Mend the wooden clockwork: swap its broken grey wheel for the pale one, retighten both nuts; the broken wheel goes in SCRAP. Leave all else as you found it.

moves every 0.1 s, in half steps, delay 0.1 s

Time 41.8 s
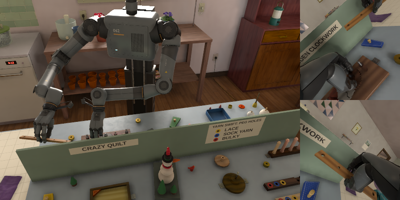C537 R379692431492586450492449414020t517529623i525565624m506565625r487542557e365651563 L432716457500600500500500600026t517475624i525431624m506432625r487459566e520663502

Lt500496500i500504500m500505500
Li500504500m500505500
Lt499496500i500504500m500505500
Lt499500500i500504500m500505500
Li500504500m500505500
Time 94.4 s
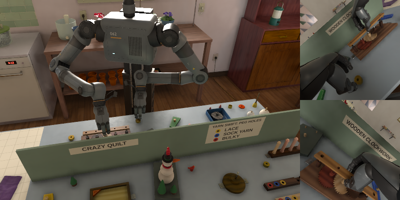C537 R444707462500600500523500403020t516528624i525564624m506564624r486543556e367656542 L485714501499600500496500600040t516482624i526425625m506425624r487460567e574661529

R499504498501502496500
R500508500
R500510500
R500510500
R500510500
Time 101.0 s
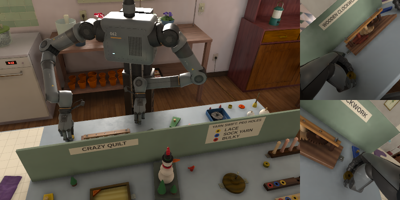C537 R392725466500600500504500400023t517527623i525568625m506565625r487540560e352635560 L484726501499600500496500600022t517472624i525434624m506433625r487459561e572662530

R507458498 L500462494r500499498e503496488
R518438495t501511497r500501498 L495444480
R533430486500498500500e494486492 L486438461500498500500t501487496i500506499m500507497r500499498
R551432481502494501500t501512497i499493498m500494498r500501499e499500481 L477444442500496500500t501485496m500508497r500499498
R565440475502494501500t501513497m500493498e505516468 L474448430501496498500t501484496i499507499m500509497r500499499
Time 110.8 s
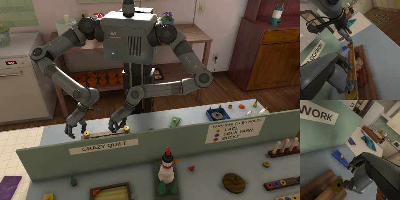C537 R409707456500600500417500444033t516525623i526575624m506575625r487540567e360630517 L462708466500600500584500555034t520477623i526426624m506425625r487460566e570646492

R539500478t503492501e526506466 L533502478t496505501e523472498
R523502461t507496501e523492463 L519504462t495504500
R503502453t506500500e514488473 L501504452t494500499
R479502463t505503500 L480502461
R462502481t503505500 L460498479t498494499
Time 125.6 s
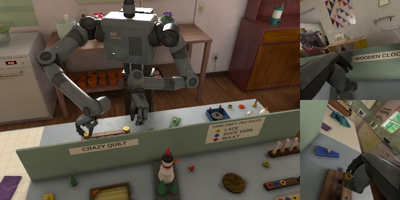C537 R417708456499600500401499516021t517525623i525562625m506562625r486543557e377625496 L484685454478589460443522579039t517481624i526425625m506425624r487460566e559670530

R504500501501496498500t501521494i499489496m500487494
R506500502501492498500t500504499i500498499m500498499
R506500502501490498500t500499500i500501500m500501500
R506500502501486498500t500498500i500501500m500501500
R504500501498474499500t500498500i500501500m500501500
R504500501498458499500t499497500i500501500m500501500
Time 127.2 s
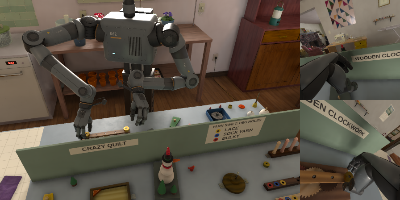C537 R418709457500600500479500402040t517518623i526575625m506575624r487540566e360603507 L484685454478589460443522579039t517481624i526425625m506425624r487460566e559670530

R498500499501432498500
R499498498501452498500
R499498496500476500500
R501500498500492500500
hold
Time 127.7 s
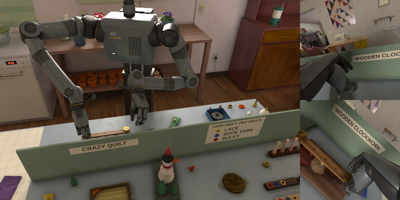C537 R418708457500600500533500406040t517518623i526575625m506575624r487540566e358595510 L484685454478589460443522579039t517481624i526425625m506425624r487460566e559670530

hold
Rt500502500i500498500m500498500
Rt500505500i500495500m500495500
hold
Rt500504500i500495500m500496500
R500500500501502498500t500504500i500495500m500496500
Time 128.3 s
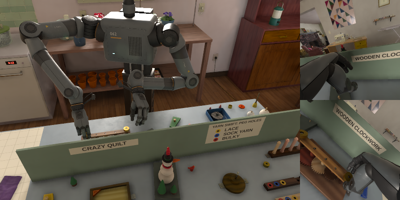C537 R418709457500600500533500406033t517522623i526571625m506571624r487540566e358595510 L484685454478589460443522579039t517481624i526425625m506425624r487460566e559670530

R500500500501504498500t500499500i500495500m500496500
R500500500500506500500t500498500i500495500m500496500
R500500500500508500500i500495500m500496500
R500500500500516500500i500500499m500496500
R500500500500524500500i500501500m500495500
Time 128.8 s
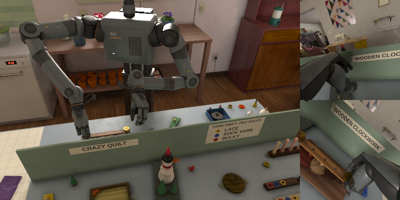C537 R418709457501600500529500404027t517521624i525565625m506565624r487540566e358596510 L484685454478589460443522579039t517481624i526425625m506425624r487460566e559670530

R499500502500534500500m500495500
R499500502500542500500t501513498i499494499m500496498r500500499e505522491
R501500502500546500500t502522495i499489497m500491496r500500497
R501500502502548501500t503530490i499485495m500487493
R501500502502548501500t503532489i499484494m500485492r500500497
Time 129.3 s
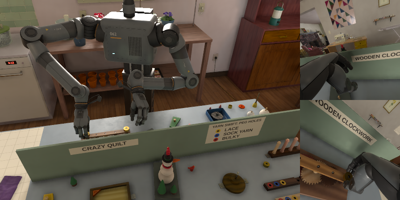C537 R418709457501600500496500400023t517524623i525564624m506563625r487541565e358601510 L484685454478589460443522579039t517481624i526425625m506425624r487460566e559670529

R504500501499548502500t504532488i499483494m500484492r500500497
R504500501499548502500
R504500501500548500500r500500497
R504500501502548501500
R504500501502548501500r500501497
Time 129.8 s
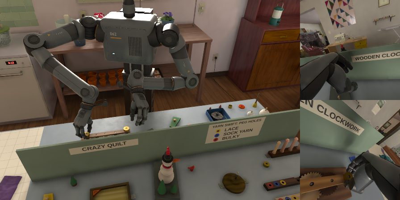C537 R418709456500600500452500412021t516526623i525564624m506563624r487541561e362608505 L484685454478589460443522579039t517481624i526425625m506425624r487460566e559670529

R504500501500548500500
R503500503501548498500
R504500501501546498500r500501498
R506500502502546501500
R506500502502548501500
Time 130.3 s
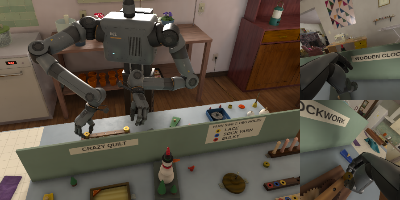C537 R418709456500600500418500443021t516526623i525564625m506563624r487542557e368615500 L484685454478589460443522579039t517481624i526425625m506425624r487460566e559670529

R506500502501548498500
R506500502501548498500
R506500502502548501500
R506500502502548501500t506530489i499482493r500501500
R506500502501546498500
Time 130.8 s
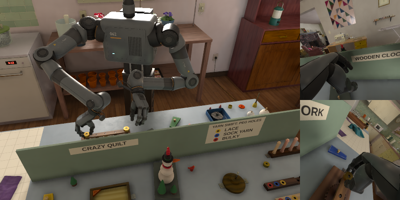C537 R418709456500600500401499485021t515526623i525564625m506563624r486542556e374622497 L484685454478589460443522579039t517481624i526425625m506425624r487460566e559670529

R506500502501538498500
R505500504501528498500
R505500504501516498500t508531489
hold
hold
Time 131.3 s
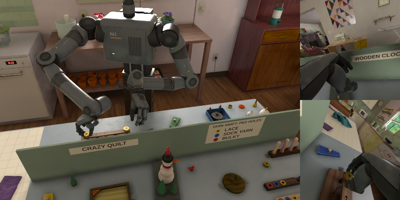C537 R417709456500600500401500515022t514526623i525563624m506564625r486543556e376626496 L484685454478589460443522579039t517481624i526425625m506425624r487460566e559670529

R507498504t504516496i499491498m500491497
R507496504t499500500i500499500m500499500
Rt500499500i500501500m500501500
Rt500499500i500501500m500501500
Rt501498499i500501499m500501499
R504496501t500497499i500501499m500501499
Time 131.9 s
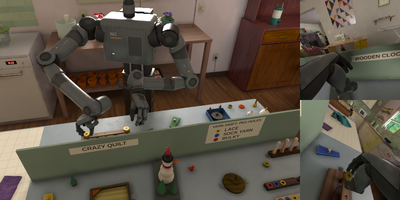C537 R418708456500600500401500515026t514524623i525567625m506567625r486543556e376626496 L484685454478589460443522579039t517481624i526425625m506425624r487460566e559670529

R502486501t501493500i501507499m500508499r500498504e502488494
R502472499t502495501i501508500m500509499r500497506e496470491
R498458493494500500500t502497501m500506500r500497507e493456490
R494450486487500501500i500502500m500501500r500499506e490446491
R489452478479500500500t501501500r500500504e488452497
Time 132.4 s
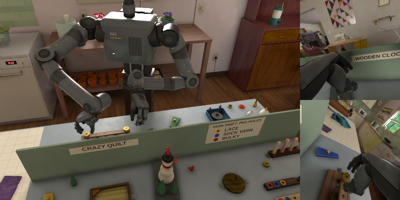C537 R418703456500600498401500515041t516518623i526575624m506576624r487540562e375620495 L484685454478589460443522579039t517481624i526425625m506425624r487460566e559670529

R487460472472500503500i500499500
R484464469468500504500r500500501
R484464467468500502500r500500501
R484464467468500502500
R486466469468500502500
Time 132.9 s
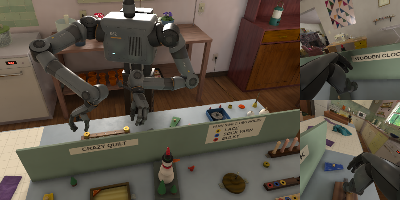C537 R414691447499596473401503515040t517519623i526575624m506575624r487540566e371610496 L484685454478589460443522579039t517481624i526425625m506425624r487460566e559670530

R489470474472500503500
R489478478479502502500
R493488488487500501500
hold
hold
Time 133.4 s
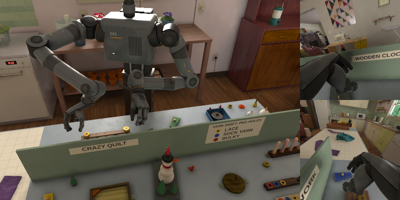C537 R411684440498588452401505514040t517519623i526575624m506575624r487540567e369607498 L484685454478589460443522579039t517481624i526425625m506425624r487460566e559670530

hold
hold
hold
hold
hold
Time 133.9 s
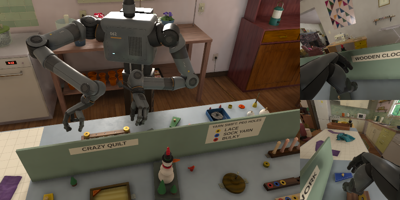C537 R411684440498588452401505514040t517519623i526575624m506575624r487540567e369607498 L484685454478589460443522579039t517481624i526425625m506425624r487460566e559670530

hold
hold
hold
hold
hold
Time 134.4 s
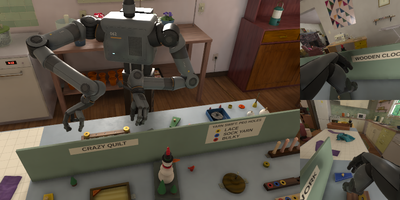C537 R411684440498588452401505514040t517519623i526575624m506575624r487540567e369607498 L484685454478589460443522579039t517481624i526425625m506425624r487460566e559670530

done
